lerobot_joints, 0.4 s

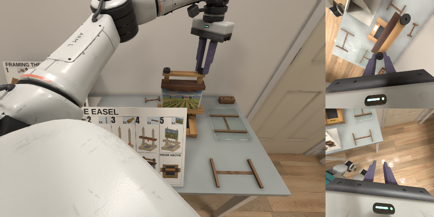R joints 97 69 -58 135 -74 101 -134, 347 -236 324, 32 14 -94, 39 -92 0, 28. L joints 111 32 -100 54 -77 102 -166, 585 303 308, 0 0 -100, 12 99 0, 26. Torso joints 362. Base. Head 46 43. Camera 128 59 556, 51 52 -68, 72 -70 0
{"right_j1.pos": 97.4, "right_j2.pos": 69.2, "right_j3.pos": -57.8, "right_j4.pos": 135.1, "right_j5.pos": -74.1, "right_j6.pos": 100.8, "right_j7.pos": -134.0, "right_grip.pos": 22, "left_j1.pos": 111.1, "left_j2.pos": 32.4, "left_j3.pos": -99.8, "left_j4.pos": 53.7, "left_j5.pos": -76.6, "left_j6.pos": 101.9, "left_j7.pos": -165.6, "left_grip.pos": 21, "t1.pos": 361.9, "forward.pos": 0.0, "left.pos": 0.0, "turn_left.pos": 0.0, "pan.pos": 45.7, "tilt.pos": 43.0}

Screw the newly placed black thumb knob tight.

{"right_j1.pos": 97.3, "right_j2.pos": 69.2, "right_j3.pos": -57.8, "right_j4.pos": 135.1, "right_j5.pos": -74.1, "right_j6.pos": 100.8, "right_j7.pos": -134.0, "right_grip.pos": 22, "left_j1.pos": 111.2, "left_j2.pos": 32.3, "left_j3.pos": -99.7, "left_j4.pos": 53.4, "left_j5.pos": -76.6, "left_j6.pos": 102.1, "left_j7.pos": -165.7, "left_grip.pos": 28, "t1.pos": 362.0, "forward.pos": 0.0, "left.pos": 0.0, "turn_left.pos": 0.0, "pan.pos": 45.6, "tilt.pos": 43.1}
